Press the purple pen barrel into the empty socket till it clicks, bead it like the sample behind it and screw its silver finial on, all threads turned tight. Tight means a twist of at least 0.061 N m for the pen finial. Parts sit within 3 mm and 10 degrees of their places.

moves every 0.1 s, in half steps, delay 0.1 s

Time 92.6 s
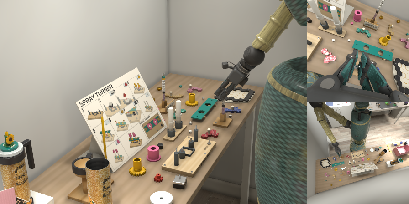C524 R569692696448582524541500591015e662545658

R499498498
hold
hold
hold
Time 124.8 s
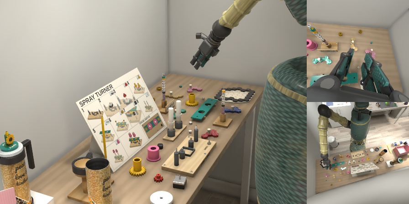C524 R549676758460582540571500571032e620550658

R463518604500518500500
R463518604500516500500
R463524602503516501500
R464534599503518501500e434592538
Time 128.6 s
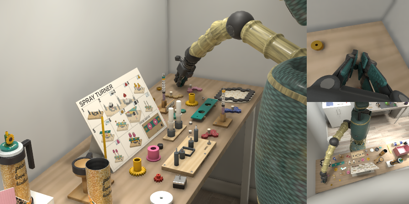C524 R530719809472582551588500548013e583612682

R503398489
R506392475499496498500
R511398461499494498500
R519408442500490500500
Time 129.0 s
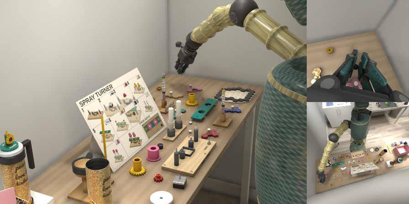C524 R531698805471582550587500550013e585598677

R523420425498488501500e551390460
R528438411497486499500e562394460
R531456401497484499500e568400461
R533472396500482500500
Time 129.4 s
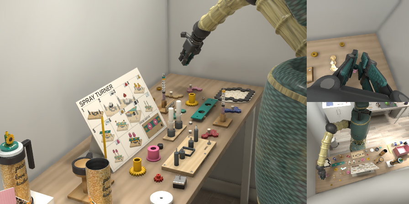C524 R537682788467582547582500558013e594575668

R532480394500482500500
R532486391497482499500
R532486391497482499500
R533484393497482499500
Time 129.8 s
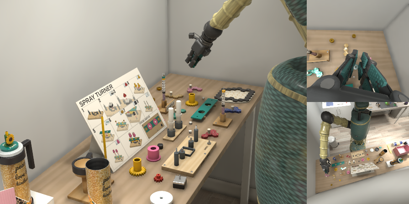C524 R544678766461581543574499568013e611557661

R535484392497482499500
R534486390497482499500
R532486391497480499500
R533486393499480498500
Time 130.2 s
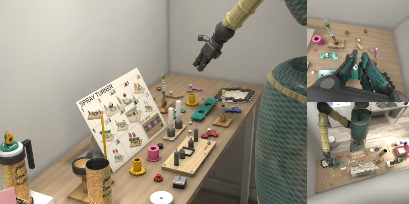C524 R551675742456582538564500577013e628545654

R533484393497482499500
R532484391498482501500
R532486391500482500500
R533486393499482498500
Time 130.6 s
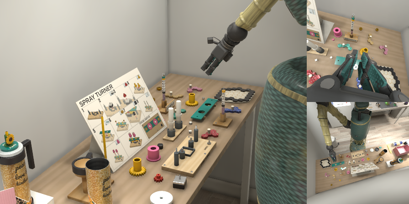C524 R558671719451581531553499585013e645537647

R531488397497484499500
R526496412497486499500
R521506434497488499500
R512518462
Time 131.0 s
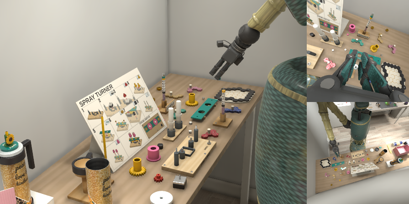C524 R565669699448582526544499590013e658532639

R505526485
R501522497500498500500
R499512498
hold
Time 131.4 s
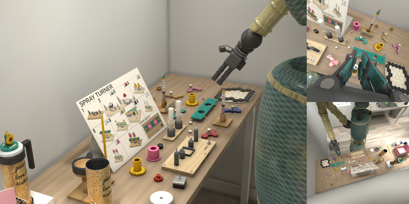C524 R566674696448582524541500591013e661534642

hold
hold
hold
hold
R511502498
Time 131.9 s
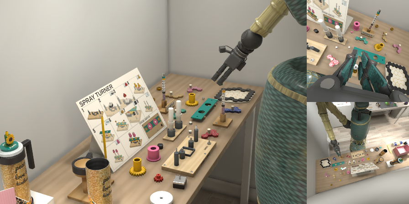C524 R566674696448582524541500591013e661534642

R520504498
R518508499
R509510499
R499512498
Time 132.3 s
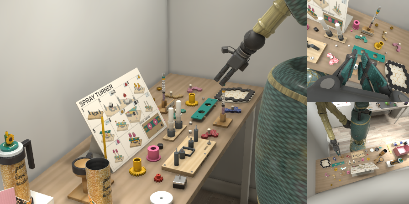C524 R569675696448582524541500591013e664535643

R497510499
hold
hold
R499500498
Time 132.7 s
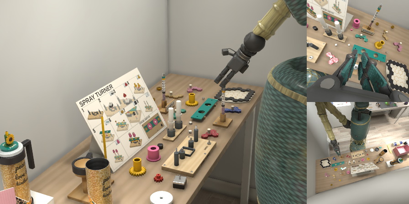C524 R569677696448582524541500591013e664536645

hold
hold
hold
R503508501
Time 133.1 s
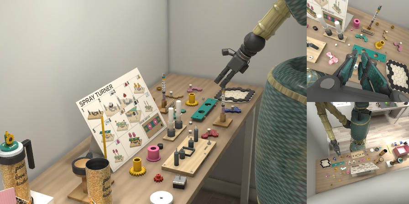C524 R569677696448582524541500591013e664536645

R503516501
R503518501
R500512500
R499504498
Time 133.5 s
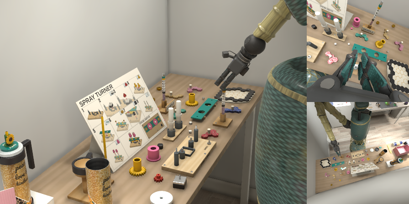C524 R569680696448582524541500591013e664538648

R499500498500500500519
R500500500
hold
hold
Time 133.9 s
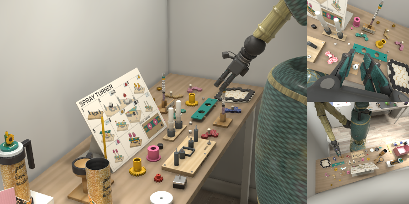C524 R569680696448582524541500591033e664538649

hold
hold
R502476499
R503452498
R506436499502494496500e504466434
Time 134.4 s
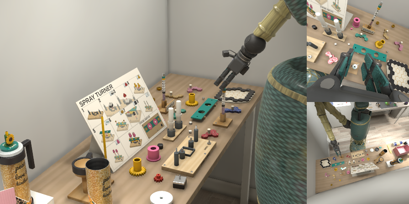C524 R570677696448582524541500591032e665537647

R506436506506486494500e503470440
R502462527512472488500e495486473
R494490541515458482500e482504513
R488506554519446477500e476516533
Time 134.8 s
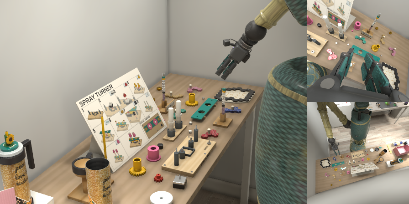C524 R570667699449584521527492596032e665531636

R485506560522438475500e474520542
R486504562522434475500e473524544
R488504566524432474500e473526549
R489506567524430474500
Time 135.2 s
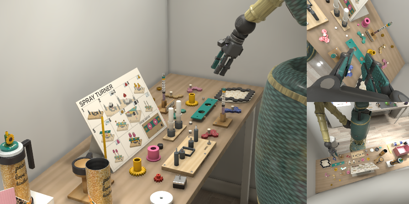C524 R567668712458590513478476595032e660536644

R487504567522430475500
R486502565519428477500
R487502567517428478500
R488502568515428479500e498552567
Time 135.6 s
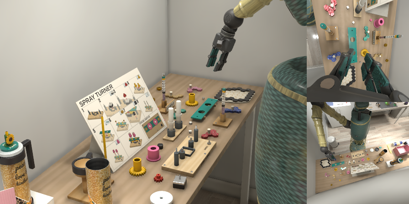C524 R565669726469595508429472564032e656543656

R487502567512426481500
R487500567510426482500
R486500565508426483500
R486500562506426482500
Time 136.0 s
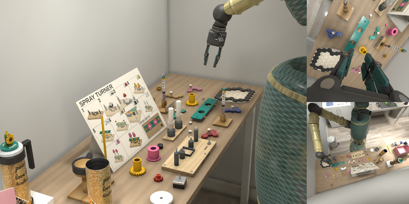C524 R562669741481598502403481514032e655555671

R487502559506428482500
R489508556505436485500e473552544
R490516548504444488500e473550540
R492536540503456489500e471548534
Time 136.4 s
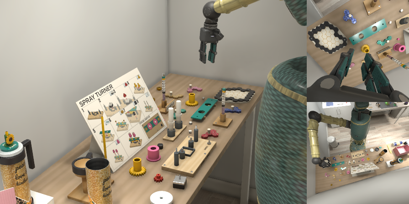C524 R560670754493600499407493464032e650567682

R493556530502464492500
R494572520501474495500
R497578514502482496500
R498580508503490498500
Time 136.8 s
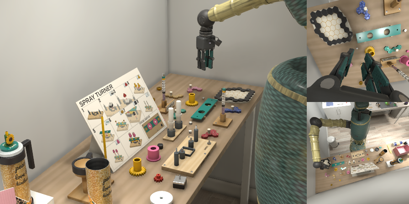C524 R558683760499600499418499442032e643577689

R498580504502494499500e485538521
R500582500e487540522
R500582500e486538520
R500582500e485536518
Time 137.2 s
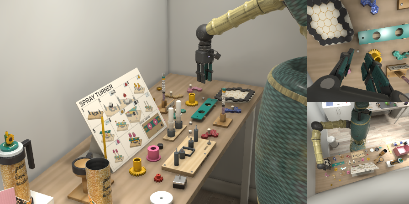C524 R558701761500600500421500439032e639585693

R499576498e485536518
R499560498e489530513
R500540500
R500520500
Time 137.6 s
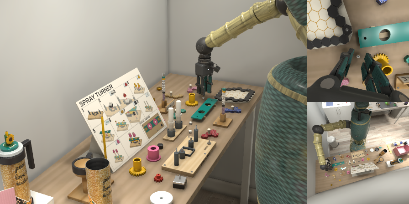C524 R558716761500600500421500439032e636593697

R499508498
hold
hold
hold
R499508498500500500490
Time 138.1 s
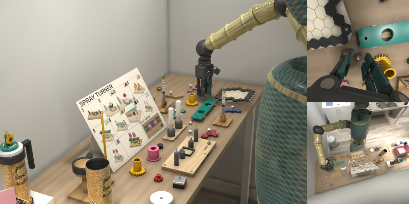C524 R558718761500600500421500439032e636595698

R496518498
R496520498
R497518499
R500516500
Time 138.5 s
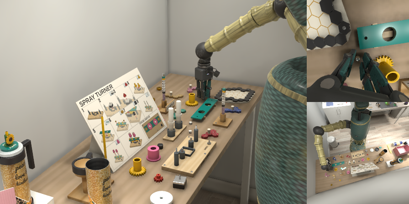C524 R557721761500600500421500439022e634596698

R500514500
R500508500
hold
R499498498500500500478
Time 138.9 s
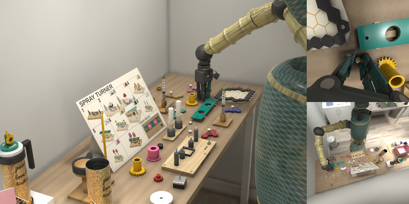C524 R557724761500600500421500439022e634598699

hold
hold
hold
hold
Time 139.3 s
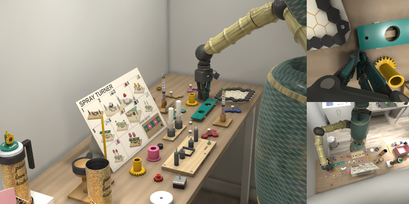C524 R557724761500600500421500439006e634598699

hold
R500476500
R500450500
R501420497e521460485
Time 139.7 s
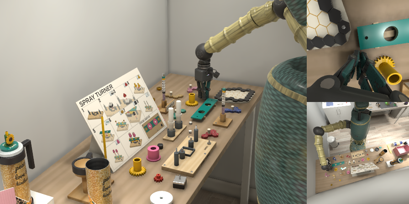C524 R557721762500600500421500439006e634597698

R501402497e525454480
R499392498500498500500e523450477
R499390498500496500500e520450476
R501388495499490498500e525452476
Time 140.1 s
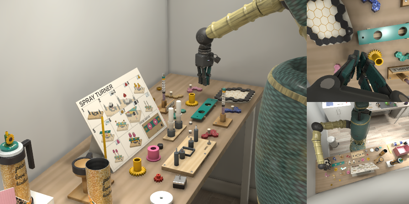C524 R557700761499600500421500438006e639587694

R504392488499482498500e528456476
R506406480500470500500e534462479
R509424473500460500500e539470483
R513454467499448498500e541482491
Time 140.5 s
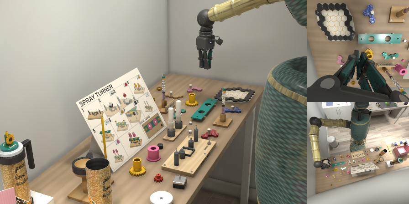C524 R559678758500600500433500426006e645577689

R513478459499436498500e546494498
R515494456498428501500
R517496450498424501500
R518496449500422500500
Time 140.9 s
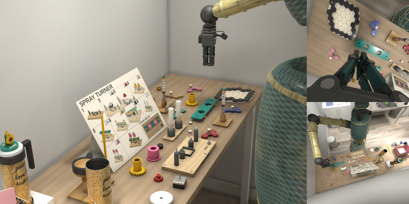C524 R562674749500600500476500403006e655575688

R517494447499420498500e553508503
R517494447497420499500e553514506
R518498449497422499500e550514505
R517498447498422501500e547514504
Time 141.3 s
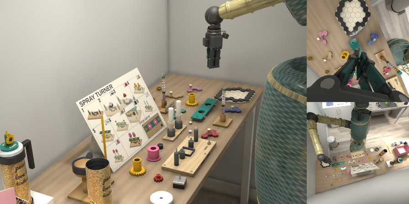C524 R566673738500600500534500406006e667576688

R514496447500420500500e546516503
R515496444499420498500e542518503
R515498444497420499500
R515498444497420499500
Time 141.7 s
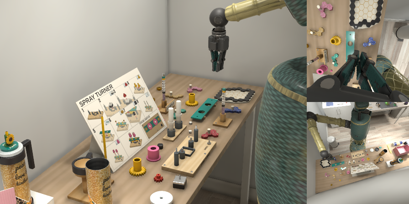C524 R569672726500600501581500441006e677579689

R515500444497420499500
R514500442500422500500e535520504
R511500442500422500500e535522504
R513500441497420499500e531520505
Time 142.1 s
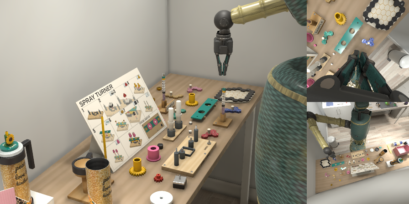C524 R573672714500600501600500497006e685582689

R513500441497420499500e528520504
R511500442497424499500e527518502
R512502443497426499500e523518503
R512500451500434500500e520516502
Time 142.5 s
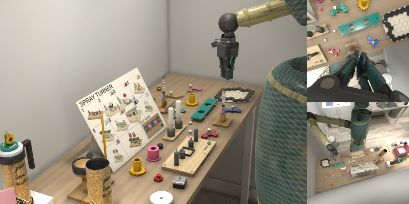C524 R576672701500600500585500553006e691587690

R509500457500442500500
R507500465497454499500
R504502472497464499500
R503508482500476500500
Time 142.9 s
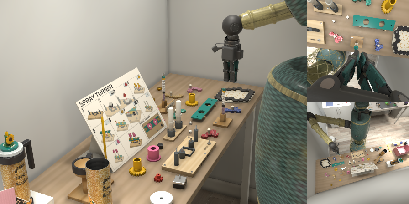C524 R578672693500600500558500582006e694589690

R503514489500486500500
R501512495
R499506498500498500500
hold
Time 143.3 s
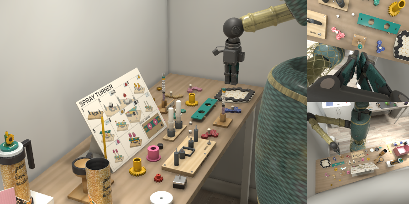C524 R578675691500600500550500587006e695590691

R499500498
hold
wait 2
R487500506
R474502511
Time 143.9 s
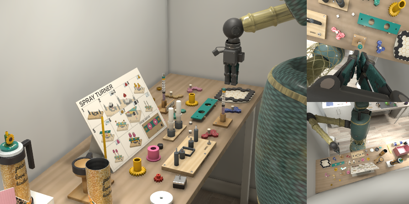C524 R578675691500600500549500587006e695590691

R469504514
R472504512e473504509
R481506507
R489510505
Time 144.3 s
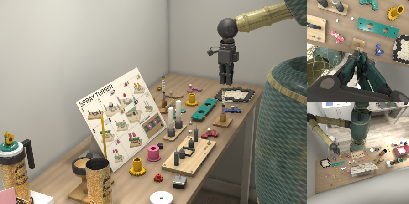C524 R572676693500600500549500587006e689590692

R495510503
R498510501
R500510500
R499508498
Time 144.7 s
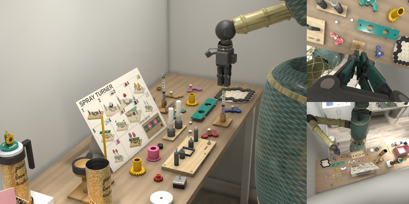C524 R571678694500600500549500587006e687591693

hold
R500508500
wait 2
R500502500
R500498500
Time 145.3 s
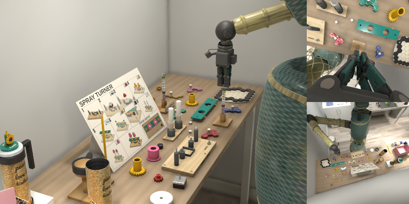C524 R571678694500600500549500587006e687591693

R500496500
R502494499
R500494500
R500496500
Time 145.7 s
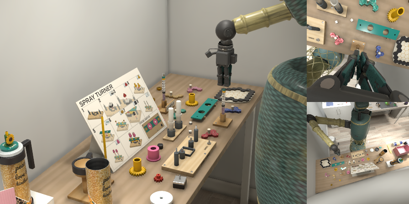C524 R571677694500600500549500587006e687590693

hold
hold
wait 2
R499504498
R499506498
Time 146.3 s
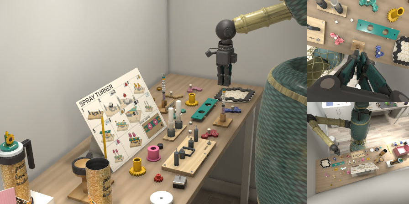C524 R571677694500600500549500587006e687590693

R500506500
R500506500
R499506498
R499506498
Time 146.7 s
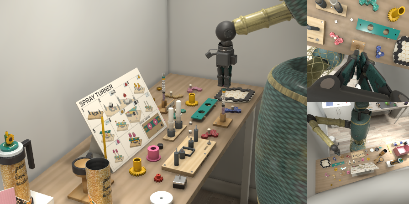C524 R571679694500600500549500587006e687591693

R500506500
R500506500
R499504498
R499500498
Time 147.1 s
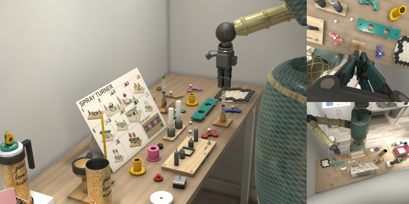C524 R571680694500600500549500587006e687591693

hold
hold
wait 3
R498500501500544500500
R498500501500590500500e490472487
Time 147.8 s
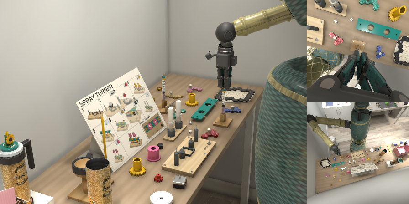C524 R571680694500600500549500587006e687591693

R499500498502608499500
R499500498503604501500e490468483
R500500500503578501500
R500500500500552500500
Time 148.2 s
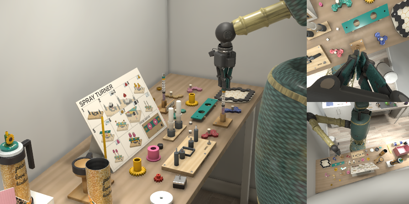C524 R571680694500600500594500533006e685584690

R500500500500538500500
R499500498502536499500
R499498498502536499500e495490496
R500498500500540500500
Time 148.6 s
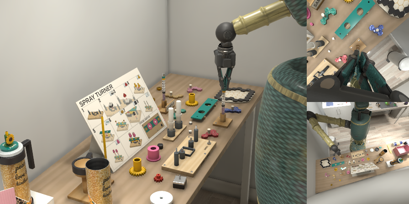C524 R571680694500600500600500500006e683580688

R500500500500564500500
R500500500502592499500
R499498498502606499500e477454474
R499498498502608499500
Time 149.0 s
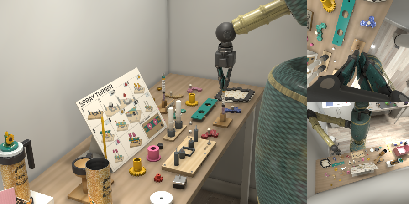C524 R571680694500600500589500454006e681575685

R500498500503608501500e474454469
R500498500503610501500
R499498498502610499500
R499498498502608499500e461446458
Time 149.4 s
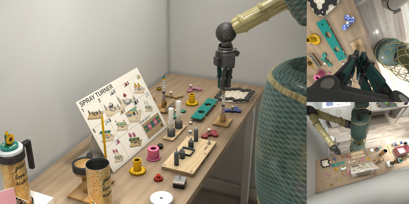C524 R571680694500600500527500404006e675565679

R499498498502608499500
R500498500500604500500
R500498500500578500500
R500498500502552499500e477478477
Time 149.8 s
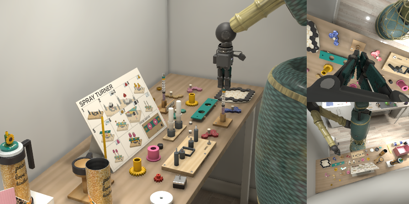C524 R571680694500600500450500413006e666554669

R500498500502538499500
R500498500500536500500
R499498498500536500500
R499498498502540499500
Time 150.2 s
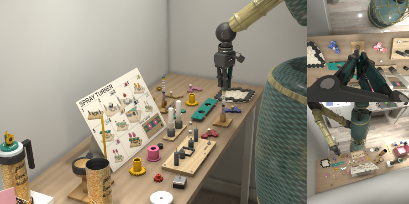C524 R571680694500600500424500435006e662549664

R499498498502564499500
R499498498500592500500e445464452
R499498498500606500500
R499498498502608499500
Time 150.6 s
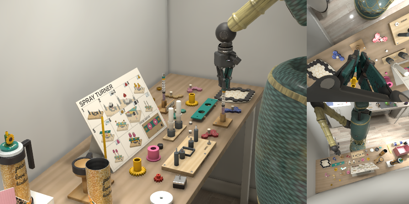C524 R571680694500600500403500477006e653543656

R500498500502608499500e427468437
R499498498502608499500
R500498500502608499500
R500500500502608499500e423484439
